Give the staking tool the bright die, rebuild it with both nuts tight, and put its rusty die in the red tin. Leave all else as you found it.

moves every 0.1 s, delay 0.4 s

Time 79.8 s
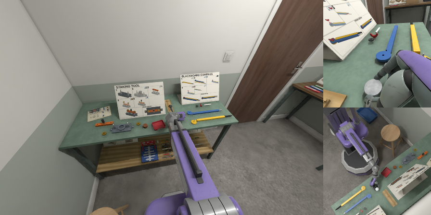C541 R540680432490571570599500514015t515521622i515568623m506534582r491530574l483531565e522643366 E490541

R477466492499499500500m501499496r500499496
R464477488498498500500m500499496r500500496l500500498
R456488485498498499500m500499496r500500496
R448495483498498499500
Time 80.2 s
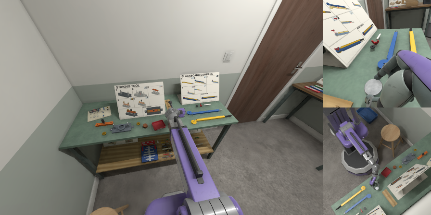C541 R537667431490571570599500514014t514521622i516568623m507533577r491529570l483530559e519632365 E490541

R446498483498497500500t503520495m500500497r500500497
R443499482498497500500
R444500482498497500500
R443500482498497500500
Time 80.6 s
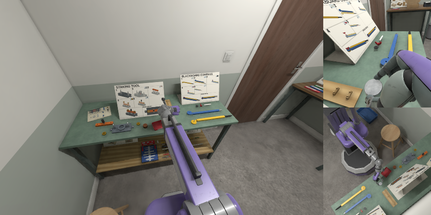C541 R520661426489573568599499516014t514521622i516568623m507532572r492528566l483531557e506626361 E490541

R443499482498497500500
R443499482497497500500
R443499482497497500500
R443499482497497500500
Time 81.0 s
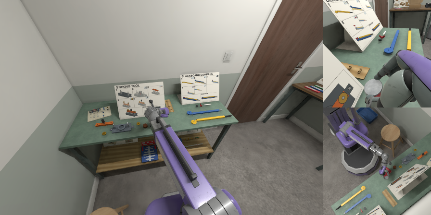C541 R498661419487575565598499520014t514521622i516568623m507532571r492528565l483530557e489626355 E490541

R444498482498497500500
R443498482498497500500
R443499482498498500500
R444499482497498500500
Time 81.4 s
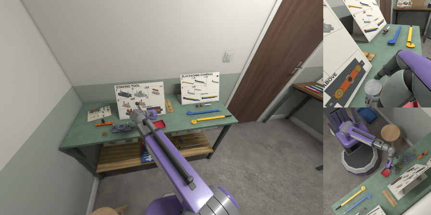C541 R477661412486577562597499523014t514521622i516568623m507532571r492528565l483530557e475625352 E490541

R444499482497497500500t504520494m500501499r500501497
R445499483497497500500
R446499483498497500500
R452500484498497500500
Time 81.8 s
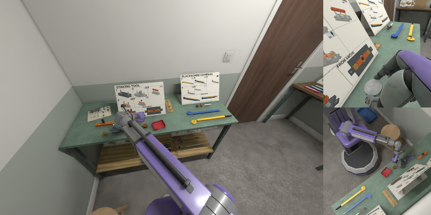C541 R452661404485579559597499526014t514521622i516568623m507532571r492528565l483530557e451624347 E490541

R459503486498498500500
R469507490
R478512493499499500500
R489518496
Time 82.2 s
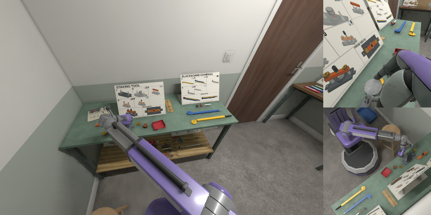C541 R430661398483581556596499529014t516521622i516568623m507533570r492529564l483530557e433623343 E490541

R497522498
R501521499
R501516499
R501508499
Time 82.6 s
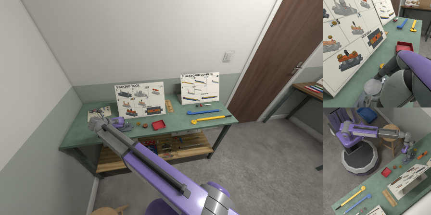C541 R420667395483582555595499531014t516521622i516568623m507533570r492529564l483530557e424627341 E490541

hold
hold
hold
R501499500
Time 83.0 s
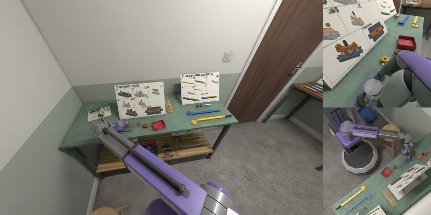C541 R420674394483582555595499531014t516521622i516568623m507533570r492529564l483530557e424632341 E490541

R500501500
R500503500
R500503500
R501502501
R500501502
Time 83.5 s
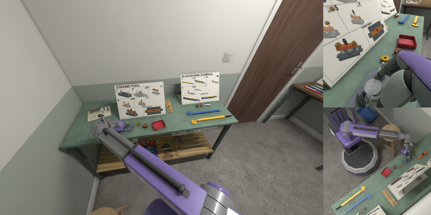C541 R420674394483582555595499531014t516521622i516568623m507533570r492529564l483530557e424633341 E490541

R500501503501500501500
R500501502503500501500
R501501500505500502500
R502502498509500503500
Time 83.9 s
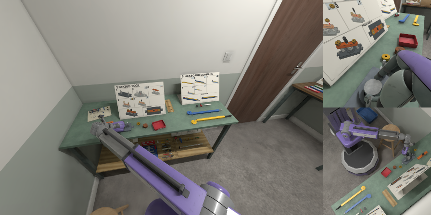C541 R420676395483582555595499531014t516521622i516568623m507533570r492529564l483530557e423635341 E490541

R502504497510500504500
R502505496509500503500
R501503497506499502500
R501501498
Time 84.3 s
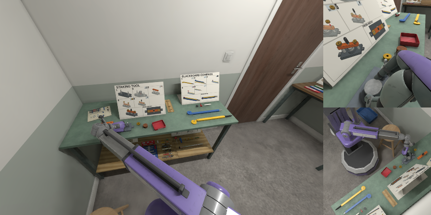C541 R419677396481577560595500531014t515522622i515568623m507533570r492529564l483530557e424638340 E490541

R501500499501500501500t501520495
hold
hold
R501499500t500515496i501484497r500500499
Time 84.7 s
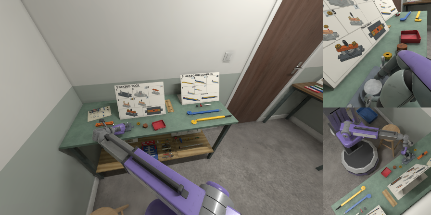C541 R419678395478571567595500532014t516522622i516568623m507533570r492529564l483530557e426642336 E490541

Rt500505499i500495499l501500500
R501498500t500499500i501500500r499500500l499500500
Ri501501500r499500500l500500501
R501497500t500499500r500500499l500500501
R501496500i500501500r501500500l501500500
R501491500t501497500i500503500
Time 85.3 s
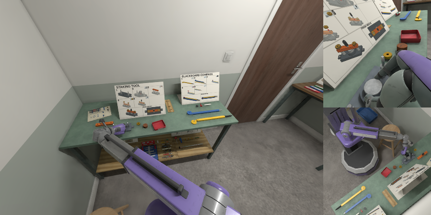C541 R419678395478571567595500531016t516520622i515570623m507533570r492529564l483530556e426642336 E490541

R501485499t501496500i500506500m500500504r500500503l501500504
R501477499t500497500m500501505r499501506l500500505
R501472500t499500500i499503500m499502511l500501510
R501472500m499502511l500501508
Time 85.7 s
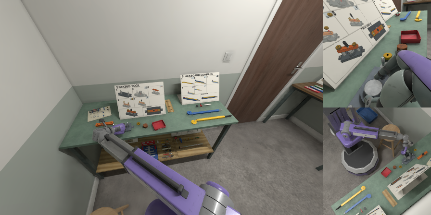C541 R420677395478571567595500531018t516519622i516571623m507533570r492529564l482530556e426641336 E490541

R501476500t499502500m500501507r500501503l500501503
R501485500m500501505r500501503l500501502
R501493500m500501503r500501503l501501502
Rm500501503r499501503
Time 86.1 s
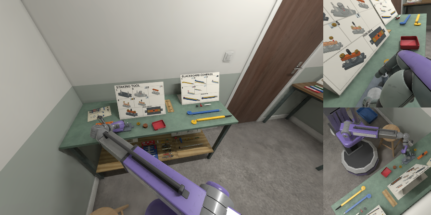C541 R420668395478571567595500531024t516517622i515577623m507534578r492530571l482531563e426634336 E490541

Rm500501502r499501503l500501502
Rl500501502
Rt500499500i500502500m500501502r500500501
Rt500493501i502508500m499506512
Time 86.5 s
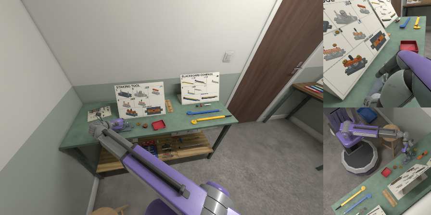C541 R420663395478571567595500531023t515518622i515577623m507535585r491531575l482532567e426629336 E490541

Rt500484502i503517499m498523528l500500501
Rt500477500i506522497m497545534r500499500
Rt500479499i506519496m501555524r500500501l500500501
Ri506511497m502547509l501500502
Rm502528501
Rm501512499
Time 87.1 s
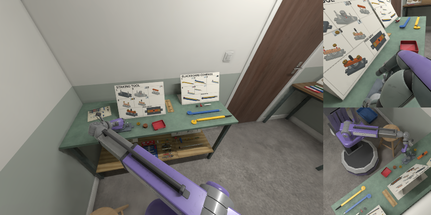C541 R420663395478571567595500531046t515508624i517589623m505549607r491532577l482532569e426629336 E490541

hold
R499499500500498499500t500503499i500497501m500496499
R495499501499494497500t500507500i500494502m500492500
R490499502497489494500t500509500i500491503m500489500
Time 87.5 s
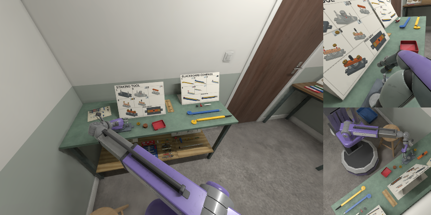C541 R420663395478571567595500531093t515491622i524603619m506601623r491532579l482532570e426629336 E490541

R485498503494484491500t500510500i500492502m500489500
R480498504493479489500t500511500i500493502m500489500
R476498506492475487500t500511500i500492501m500489500
R474498506492473486500t500510500i500491501m500489500
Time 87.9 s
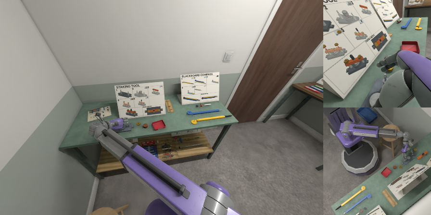C541 R419663395477572566594499534092t515494622i524601620m506601623r491532579l482532570e426629336 E490541

R473498506491472485500t500508500i500490501m500489500
R472498506491472485500t500506500i500490500m500495500
R471498506491471485500t500505500i500496500m500496500
R471498506491471486500t500506500i500498500
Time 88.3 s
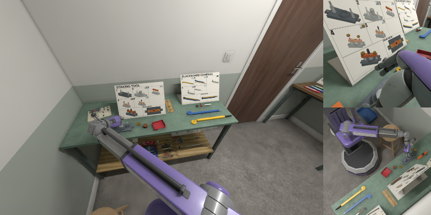C541 R409664397472582549577489562064t515508622i524589623m506585623r491532579l482532570e424626338 E490541

R472499506491472486500t499500500i500497500
R472498506491473486500t499500500i500496500
R473498505491474487500t500501500
R475498504492476488500m500498500r500499499
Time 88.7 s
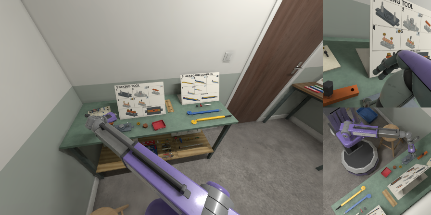C541 R398664398476593528545485588047t515516622i524579623m506577623r491532579l482532570e420622345 E490541

R479499504493479490500t501508498i499495499m500495499r500499497l500500499
R483499503495483492500t500501500i500499500m500499500r500500499l500500501
R486499502496486493500m500502500
R491498501497491496500i500502500
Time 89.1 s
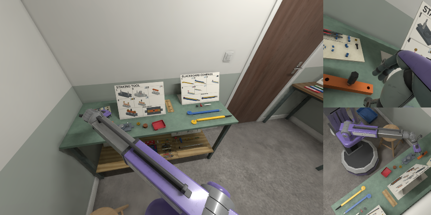C541 R388664400487598511512490599044t515517622i524576623m506576623r491532579l482532570e415618351 E490541

Rt500499500i500501500
R500498500499499500500
hold
hold
